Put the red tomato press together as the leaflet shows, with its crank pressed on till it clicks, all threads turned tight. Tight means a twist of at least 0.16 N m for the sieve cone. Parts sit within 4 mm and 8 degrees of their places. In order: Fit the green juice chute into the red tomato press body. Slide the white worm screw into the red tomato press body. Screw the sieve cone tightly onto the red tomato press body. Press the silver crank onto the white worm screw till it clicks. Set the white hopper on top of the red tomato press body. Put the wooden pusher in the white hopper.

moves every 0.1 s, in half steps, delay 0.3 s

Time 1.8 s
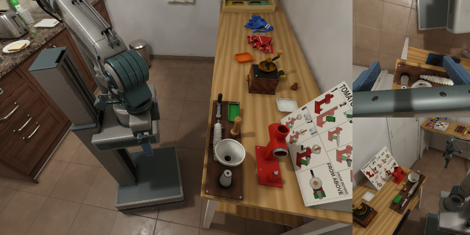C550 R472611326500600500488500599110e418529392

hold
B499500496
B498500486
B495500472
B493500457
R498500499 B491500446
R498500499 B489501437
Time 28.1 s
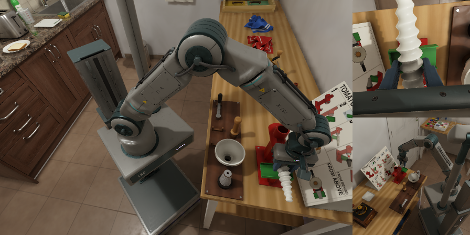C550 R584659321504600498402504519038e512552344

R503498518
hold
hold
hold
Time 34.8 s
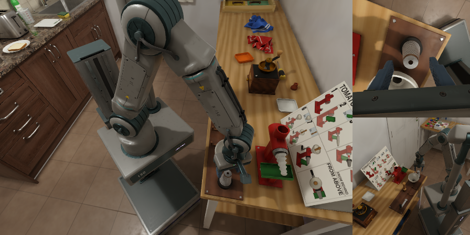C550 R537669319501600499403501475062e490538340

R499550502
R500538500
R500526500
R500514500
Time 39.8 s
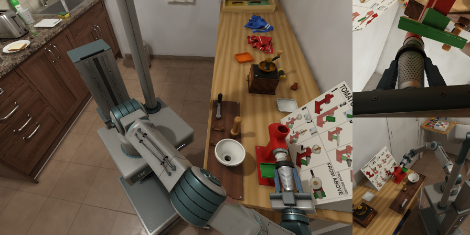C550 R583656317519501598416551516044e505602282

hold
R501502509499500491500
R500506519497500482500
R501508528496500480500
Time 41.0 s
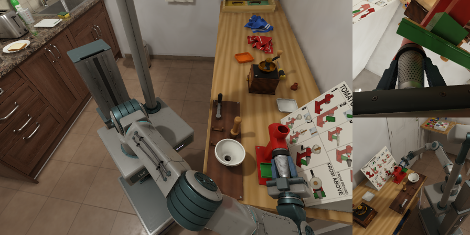C550 R585658328519502598424564513044e503604280

R503498505518500586500
R502498507522500606500
R502500507522500611500
R502500507522500611500
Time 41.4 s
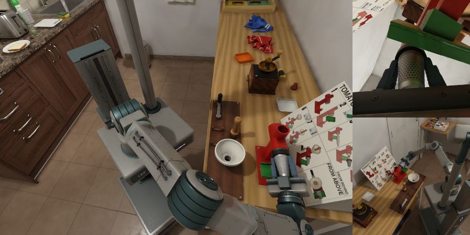C550 R585657328519502598405526518044e505603282

R502500507521500610500
R500500506521500610500
R500502506520500612500e524480529
R500502506520500612500
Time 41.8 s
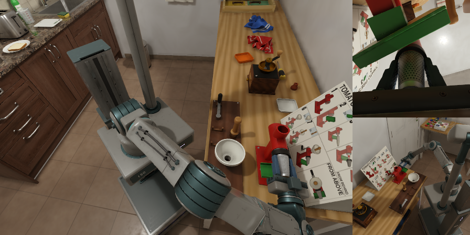C550 R585657328519501598412456517044e509599286

R500502506520500612500
R500502506521500610500
R500502506521498610500
R498502506522498613500
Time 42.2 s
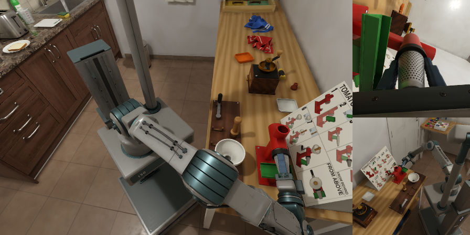C550 R585657328519501598473404506044e513596291

R498502506522500613500
R498500506521500610500
R498500506522498611500e521494526
R498500506522498611500
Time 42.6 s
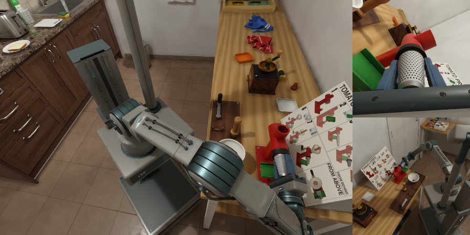C550 R585658328519501598552415491044e516595295

R498500506521498610500
R498500506521498610500
R498500506522498613500
R500500506522498613500
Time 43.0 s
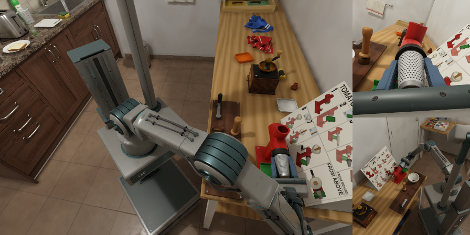C550 R585658328519501598596481481044e520593299

R501500504522498611500
R501500504521498610500
R501500504522498611500e504498508
R501500504522500611500
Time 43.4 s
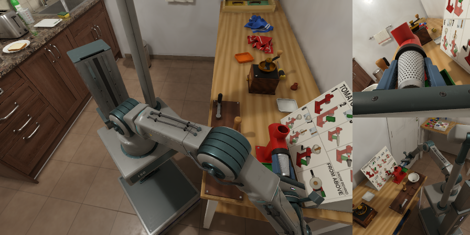C550 R585658328520501598578560484044e522593302

R501500504522500611500
R501502504522498611500
R501502504522498611500
R501502504522500611500
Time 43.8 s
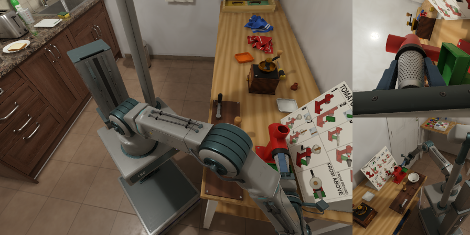C550 R585657329519502598500600498044e523592304

R501502504521500604500
R501504504514500566500
R501504504506500525500
hold
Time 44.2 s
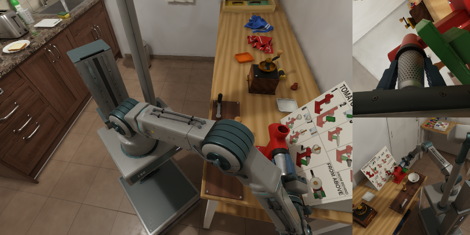C550 R585657329519501598436576511044e524592306

hold
R501504504499502502510
hold
hold
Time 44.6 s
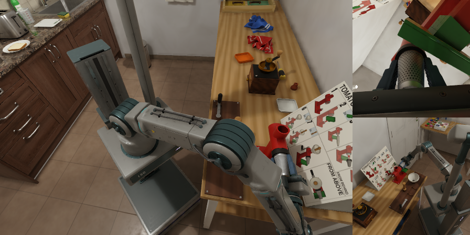C550 R585657329518501598428569513044e525593307

hold
R501498498
R500496494
R497496489498500493500
R499498491490500454500
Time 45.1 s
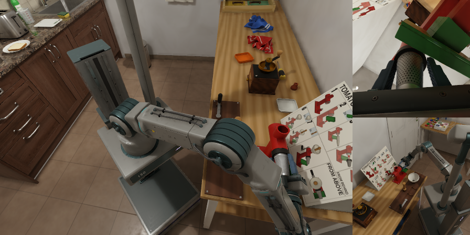C550 R585657329519501598428568513054e525592307

R499498497483500412500
R500500500480500394500e482502473
R500500500479500390500
R498500499478500389500
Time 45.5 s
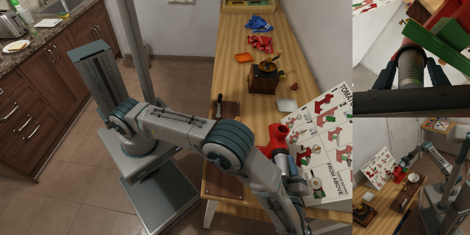C550 R585657328519501598454588508054e524592305

R499500502478500389500
R499500502478500389500
R501502498478500389500
R500500500479500390500
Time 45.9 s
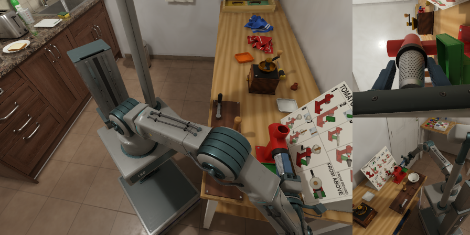C550 R585657328519501598524597494054e520593300

R500500500479500390500
R500500500479500390500
R500500500479500390500
R500500500479500390500
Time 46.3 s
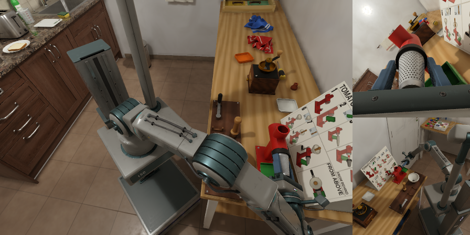C550 R585657328519501598587547483054e517594296

R500500500478500389500
R500498500478500389500
R500498500479500390500
R500500500479500390500
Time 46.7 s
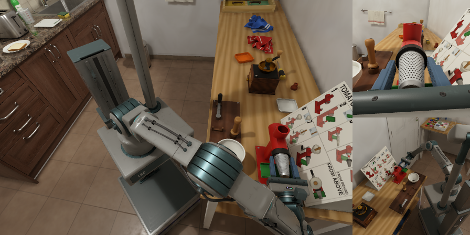C550 R585657328519501598588456484054e513596291

R502500501479502390500
R500498500479500390500
R498498499477500391500
R500500500478500389500e482512484
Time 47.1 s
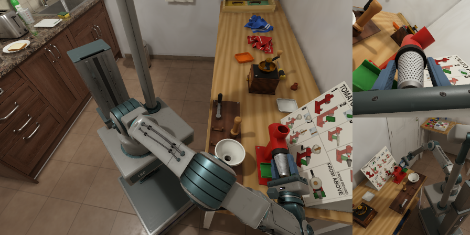C550 R585657328519501598537407494054e509599287

R499498502479500390500
R500500500479500390500
R498498499479500390500
R498498499478500389500
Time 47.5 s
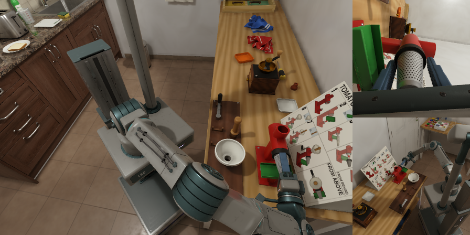C550 R585657328519501598457410509054e506602282

R499500502478500389500
R500500500479500390500
R501500498479500390500
R498500499479502390500
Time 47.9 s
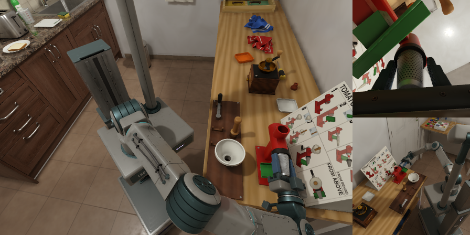C550 R585657329519502598406473518054e501608278

R498498499481502393500
R498498499481500403500
R500500500481500416500
R498500499485500430500
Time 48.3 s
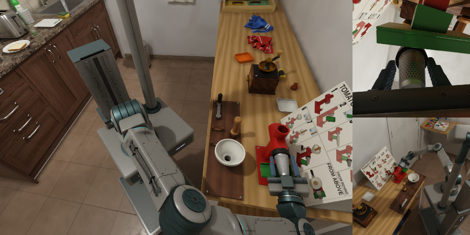C550 R585657329519501598417553516054e495616273

R499500497492500460500e466596489
hold
hold
R499500502501500503460
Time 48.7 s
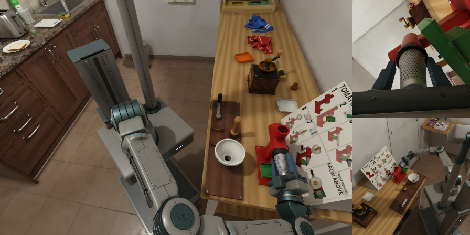C550 R585658329519501598460591506054e489632271

R500500500502500501460
R503494499500500500490
R502494501500500500490
R502494501502502501490
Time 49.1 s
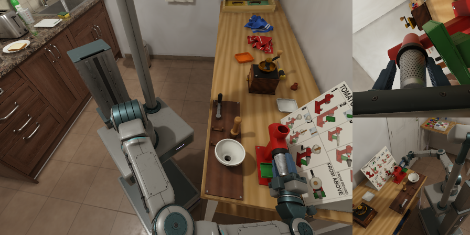C550 R585658329519502598461592506043e489633271

hold
hold
R502494501503500499500
hold
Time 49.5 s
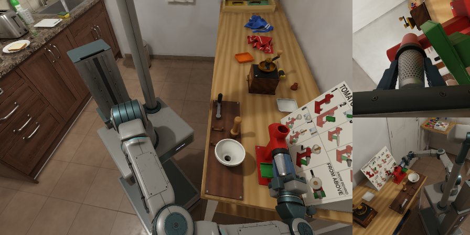C550 R585658329519502598461592505043e488633270

hold
R502494501510502546500e498502499
R502494501519502590500
R502494501523502609500
R502496501523502609500
R501496503522500611500
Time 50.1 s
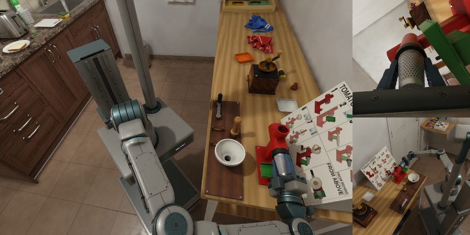C550 R585658329519502598441580509043e489631271

R501496503522500611500
R501498503522500611500
R501498504522500611500
R499498504521500610500
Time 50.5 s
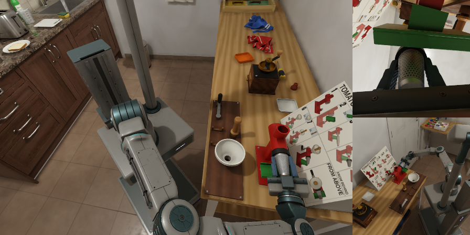C550 R585658329519502598402510518043e493621272

R499498504521500610500
R499498504521500610500
R498498506521500610500
R498498506521500610500
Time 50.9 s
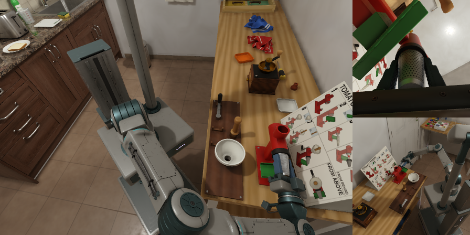C550 R585658328519501598428432515043e498612275

R496498505521500610500
R496496505522500611500
R496496505522498611500
R496496505523498609500
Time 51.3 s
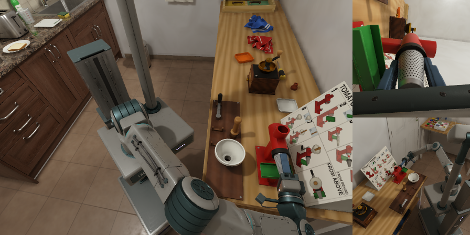C550 R586658328519501598501400501043e503605280

R496494505523498609500
R498494506522498611500
R498494506522498611500
R498494506523500609500
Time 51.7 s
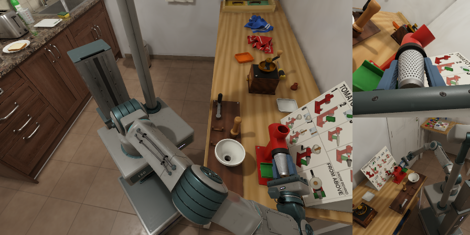C550 R585658328519502598580442485043e508600285

R498494506523500609500
R498494506523500609500
R501494504522500611500
R501494504522500611500
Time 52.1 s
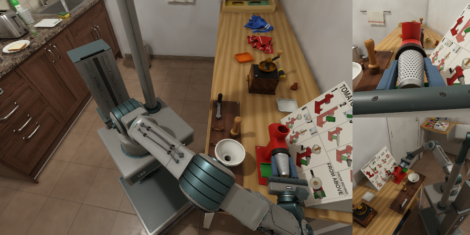C550 R585658329519502598598511481043e512596289

R501494504523500609500
R501494504523502609500
R501494504522502611500
R503496505522500611500
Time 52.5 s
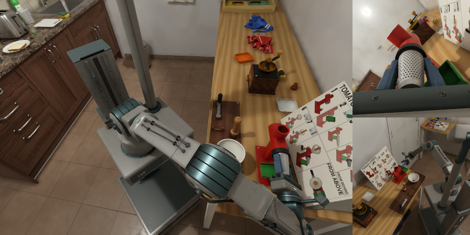C550 R585658329519502598557581487043e515594294

R503496505523500609500
R503496505522500611500
R503498505522500604500e527494539
R501498504513500568490
